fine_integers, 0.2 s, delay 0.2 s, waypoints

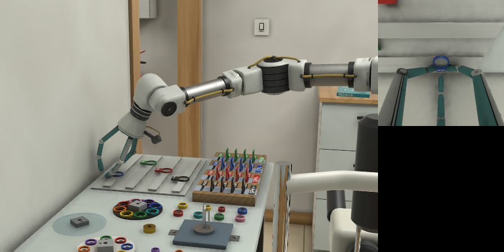R 897 -67 23, 50 3 -87, 38 89 25, 25, tips 0 -20 200, 17 10 200, -15 9 200. Base. Camera 244 1353 542, 26 -93 -24, -96 -27 0
89714,-6686,2338,6094,25602,2004,2528,0,-1975,19989,1651,1036,20003,-1546,898,19968,0,0,0

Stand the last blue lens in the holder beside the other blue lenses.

89400,-6779,3687,6117,25665,2010,545,0,-1475,19789,960,511,19760,-1046,598,19768,-16,-76,0
